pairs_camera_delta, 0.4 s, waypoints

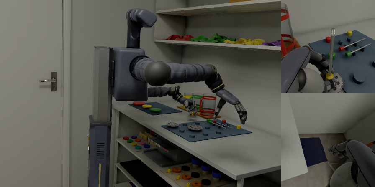R 382 110 1278, -6 98 18, 95 11 -28, 96, tips 15 -12 123, 21 106 124, 4 106 125, -13 107 122, -28 104 102. L 368 137 2089, 17 86 -48, -98 8 -20, 9, tips 15 -35 124, 24 -58 125, 6 -59 125, -10 -43 56, -22 -42 51. Base. Camera 565, 5 -98 -19

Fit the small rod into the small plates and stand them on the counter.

R: position x=+0 y=+0 z=+0 | L: position x=-23 y=+2 z=+55 rotation rx=+2.7 ry=-14.9 rz=-0.9 grip=-9 thumb thumb_x=+0 thumb_y=-16 thumb_z=-5 index index_x=-1 index_y=+4 index_z=-1 middle middle_x=+0 middle_y=+11 middle_z=-5 ring ring_x=+0 ring_y=+0 ring_z=+0 little little_x=+1 little_y=+1 little_z=+1 | base forward=+0 left=+0 turn_left=+0.0
